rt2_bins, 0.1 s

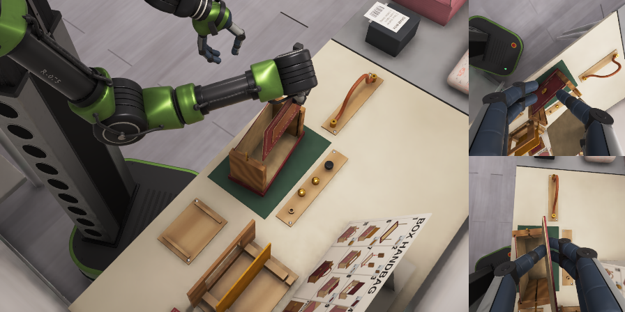R 509 88 1040, 25 36 -90, 93 -36 12, 0, tips 0 -7 145, 12 8 146, -12 7 146. L 323 167 1055, 22 2 -98, 91 37 21, 28, tips 0 23 145, 12 -22 146, -12 -22 146. Base. Camera 587 -662 2039, -15 48 -86, 97 23 -4

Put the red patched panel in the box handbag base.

0 128 128 126 128 128 128 255 128 128 128 128 128 128 128 128 128 128 128 128 128 128 128 199 128 128 128 128 128 128 128 128 128 128 128 128
